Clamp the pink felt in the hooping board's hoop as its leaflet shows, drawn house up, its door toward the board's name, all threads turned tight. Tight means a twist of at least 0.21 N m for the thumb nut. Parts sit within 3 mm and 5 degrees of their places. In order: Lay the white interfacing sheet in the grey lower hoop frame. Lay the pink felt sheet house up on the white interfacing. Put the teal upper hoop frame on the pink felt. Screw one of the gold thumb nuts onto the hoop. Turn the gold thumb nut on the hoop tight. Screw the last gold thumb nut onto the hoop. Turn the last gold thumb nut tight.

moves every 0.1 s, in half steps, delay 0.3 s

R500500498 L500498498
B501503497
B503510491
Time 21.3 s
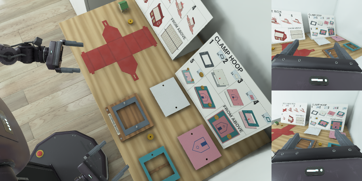C569 R482728277572509568569491428110e385662211 L445729374600508495495498400110e330660370

B505519482
B508528472
B511537464
L499502506 B514544458
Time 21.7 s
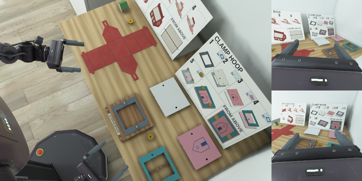C569 R481729277574509566567491426110e381662215 L447728375599508493493498400110e331660376

B516548453
B517552449
B518554447
B518554446
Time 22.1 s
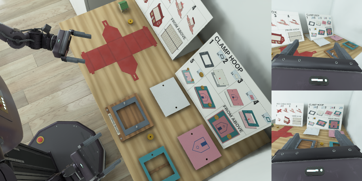C569 R475728285582509556557490418110e369662236 L453728387598507480480498402110e339660401

R502500498 B517553447
B516551450
B515546455
B513540461
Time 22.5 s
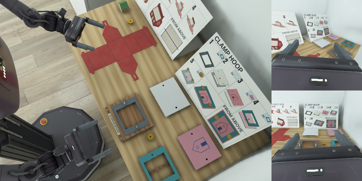C569 R470728296590510542543490410110e357662264 L465729400593507464464497407110e355660433

B510532468
B507524476
B504515485
hold
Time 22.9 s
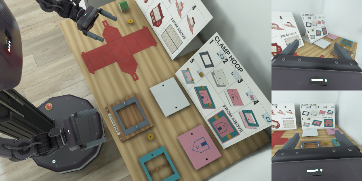C569 R467728304594510532532490406110e352662283 L475729408588507454454497411110e367660451

hold
hold
hold
hold
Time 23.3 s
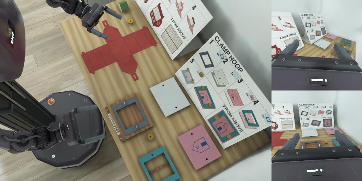C569 R467729306596510528529491405110e350662292 L478729409587508451451497413110e373660459

hold
hold
hold
hold
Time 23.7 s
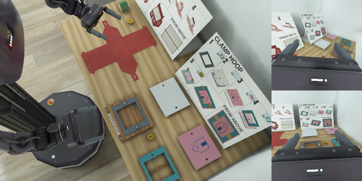C569 R467729306595510528529490405110e350662292 L478729409587507451451497413110e373660458

hold
R500508498e500508500 L500506498e500508500
R500522500e500522500 L500522500e500522500
R500536498e500536500 L500536498e500536500
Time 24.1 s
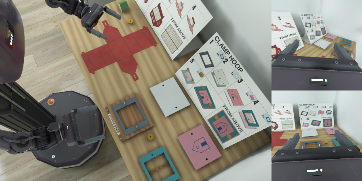C569 R467729306595510528529491405110e350662292 L477729409587508451451498413110e373660458

R500546498e502544500 L500546498e500546498
R498552498e504548499 L500550498e501548496
R498546498e502544500 L498544498e502544498
R499540496e500540500 L498540498e500540500
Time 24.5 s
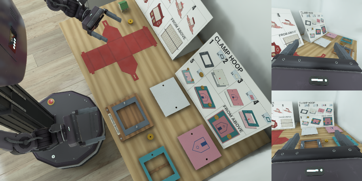C569 R467736306595510528529490405110e350670292 L478736409587507451451497413110e373667458

R500538498e500538500 L500536498e500538500
R500538498e500538500 L500536498e500538500
R500538498e500538500 L500538498e500538500
R500536498e498538500 L499536496e500538500
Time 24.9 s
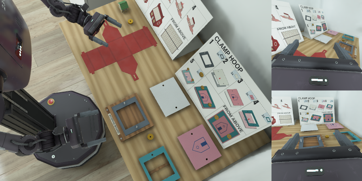C569 R466746306595510528529490405110e351679292 L478746410587507451451497413110e373677458

R500530498e496534501 L499530496e499534504
R500518498e494524503 L498518498e497522507
hold
hold
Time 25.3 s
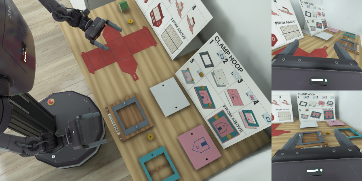C569 R467754306595509528529490405110e350687292 L478754409587507451451497413110e373685458

hold
hold
R523482502483496497496
R546466508466492494490
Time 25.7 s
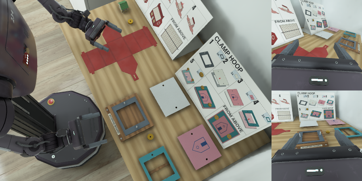C569 R467755306595510528529490405110e350688292 L477755409587508451451497413110e373686458

R563472513454490492500
R572484516448488491491
R576492517445486489500
R578498517445484489496
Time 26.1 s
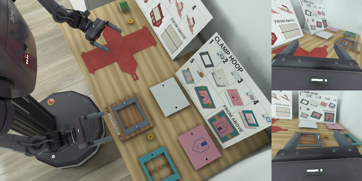C569 R475750308594512530533468411100e352691290 L477755409587507451451497413110e373686458

R576504517447484489500 L500498498
R576506517447484487495
R578510519447484487500
R578514519447482487500
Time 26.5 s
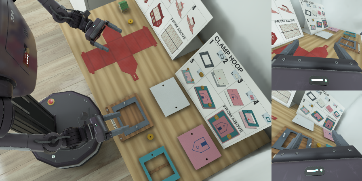C569 R493749313592517535537432437092e362701284 L478755409587508451451497413110e373686458

R578518519449482486500
R580524519449482486500
R583532520451482486500e597530473
R579540523457482487497
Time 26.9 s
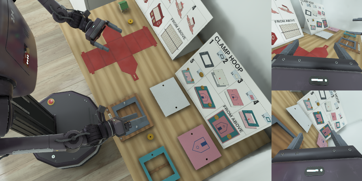C569 R511752318589523539534410474087e379710278 L478755409587508451451497413110e373686458

R562544518470486491500
R541538513483492495500
R517522505491498497500
R502506502
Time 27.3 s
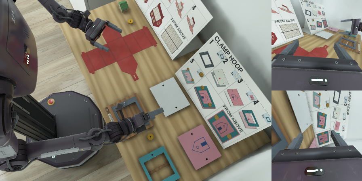C569 R528761323586527543526404508086e399716275 L478755409587508451451497413110e373686458

hold
hold
hold
hold
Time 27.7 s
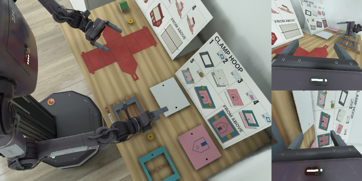C569 R531764324586528542525404512084e403716276 L477755409587508451451497413110e373686458

hold
hold
R495498497
hold
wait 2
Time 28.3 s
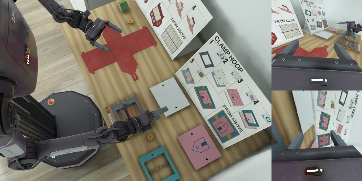C569 R531764324586528542525404512084e403716276 L478755409587508451451497413110e373686458

R513510504
R524520510
R524520512
R517516507
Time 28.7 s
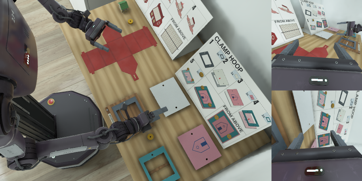C569 R531764324586528542525404512084e402716276 L478755409587508451451497413110e373686458

R513512506
R513510506
R514508508
R515502507
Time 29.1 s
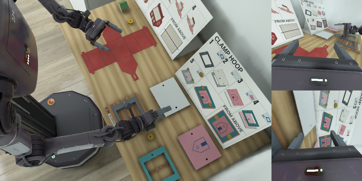C569 R536769326586528542525404512084e410717279 L478755409587508451451497413110e373686458

R511500504
R504500501500498500460
R500500498500498500460
R498500498500500500460
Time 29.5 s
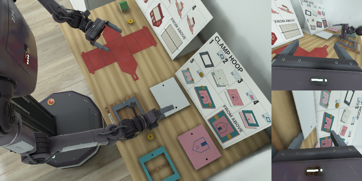C569 R539770328586528542525404512084e414717281 L477755409587508451451497413110e373686458

hold
hold
R498498498502500500460
R498498498502500500460
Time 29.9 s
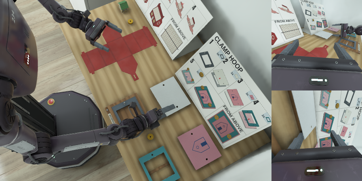C569 R540770328586528543525404512084e414717281 L478755409587508451451497413110e373686458

R498498498500500500460
R500498498
hold
hold
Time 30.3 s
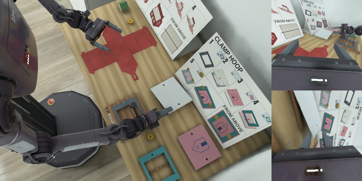C569 R540770328586528543525404512019e414717281 L478755409587508451451497413110e373686458

hold
hold
hold
R478474488502500498500
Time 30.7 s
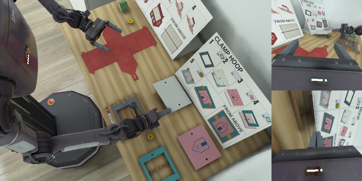C569 R540770328586528543525404512001e414717281 L478755409587508451451497413110e373686458

R455452477501500496500
R431454465503502493500
R413464454505502493500
R402478450505502491500
R402488450503502491500e415470464
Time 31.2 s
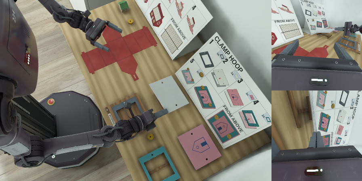C569 R531763324587525542523403511001e402716276 L478755409587507451451497413110e373686458

R402500450503502491500e421466467
R404506450505502491500e429464474
R405518453505502491500
R411530456505502491500
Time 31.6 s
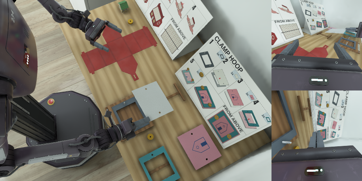C569 R512760314588520542518402509001e387712270 L477755409587507451451497413110e373686458

R433540465
R459542477501500496500
R482528489
hold
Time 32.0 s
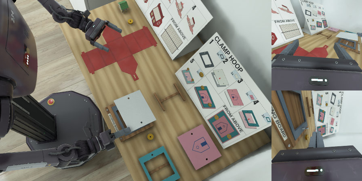C569 R491766304590514541513401506001e372704266 L477755409587507451451498413110e373686459

R498500500
hold
hold
hold
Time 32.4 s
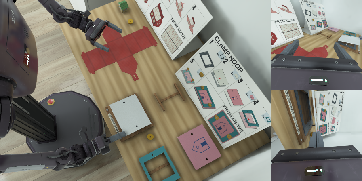C569 R489770303590513541511401506001e372704266 L478755409587508451451497413110e373686459

hold
R500504500500502502500
R500506502
R498508500
R498510498
R500510498
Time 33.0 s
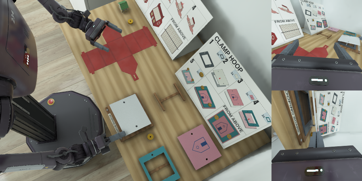C569 R489770303590513541512401505001e372704267 L478755409587508451451497413110e373686458

R500510500
R498510500
R498508498
hold
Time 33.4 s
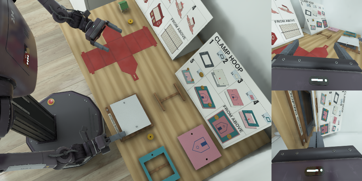C569 R489773303590513541512401505001e374705267 L478755409587508451451497413110e373686459

hold
hold
R498500498500500500515
hold
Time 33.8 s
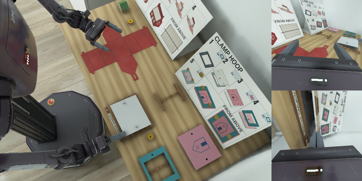C569 R489774303590514541512401505001e374706267 L478755409587508451451497413110e373686459

hold
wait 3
R493498497
R482498491
R471498485
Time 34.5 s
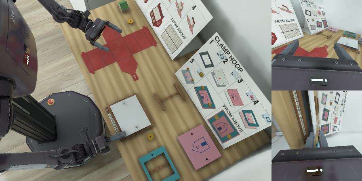C569 R489774303590514541512401505016e374706267 L478755409587508451451497413110e373686459

R462496482
R465478484
R474452488
R480438491
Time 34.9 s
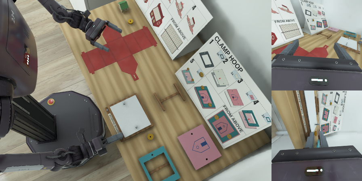C569 R484774300590514541512401505016e371703266 L478755409587508451451497413110e373686459

R485440493
R489456494
hold
hold
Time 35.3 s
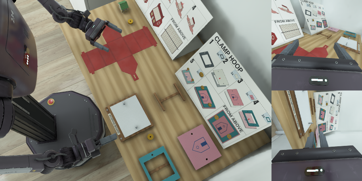C569 R479764299590514541513401506016e364697264 L478755409587508451451497413110e373686458

hold
hold
hold
R512480498482500491506
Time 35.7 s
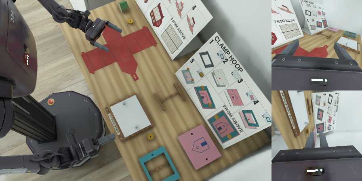C569 R478760298590514541512401506016e361694263 L478755409587508451451497413110e373686458

R526462498461500484517
R532466499450500482500e507496483
R534476498446500481522
R538482498444500479500
R538488498444500479507
